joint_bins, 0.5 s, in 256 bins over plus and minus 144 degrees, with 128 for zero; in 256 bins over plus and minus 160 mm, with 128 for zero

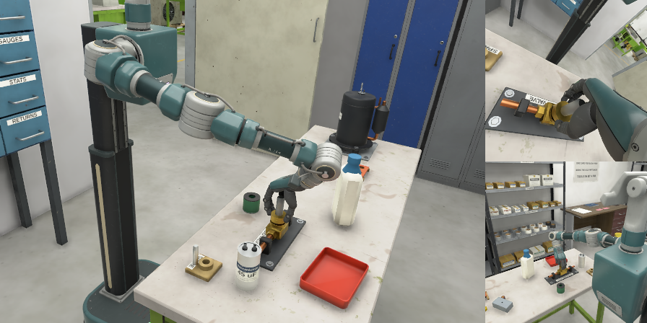R joints 79 10 -98 28 114 -107 -144, 593 -117 925, -1 -1 -100, -95 30 0, 36, tips 16 22 124, 24 72 125, 6 72 125, -10 43 56, -22 41 51. Torso joints 763. Base. Camera 854 -996 1525, -36 82 -44, 90 43 7

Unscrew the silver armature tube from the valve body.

127 135 131 136 133 136 145 113 129 111 131 128 138 130 127 138 130 128 128 128 128 128 128 130 128 128 128
